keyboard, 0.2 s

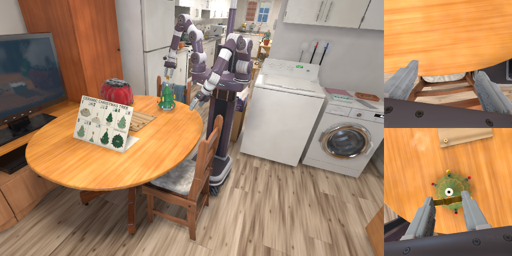R -182 517 1797, -16 91 -39, -91 2 41, 44. L 59 536 1211, -40 90 20, 60 9 79, 94. Base. Camera 822, 3 50 87, 100 -6 0

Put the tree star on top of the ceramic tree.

R> s1 x10
